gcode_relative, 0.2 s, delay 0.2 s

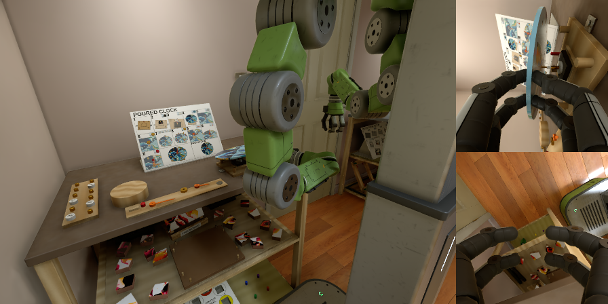R 369 -416 925, 0 0 -100, -86 51 0, 30, tips 18 -23 131, 18 23 131, -18 23 131, -18 -23 131. L 374 54 929, 95 32 0, 0 0 -100, 0, tips 18 5 143, 18 -9 147, -18 -9 146, -18 5 144. Base. Camera -230 537 1211, 81 -47 -34, -51 -86 -5

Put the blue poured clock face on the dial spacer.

T2 G91 G1 X-0.6 Y-1.0 Z-9.5 A-0.6 B1.8 C0.0 S0.0
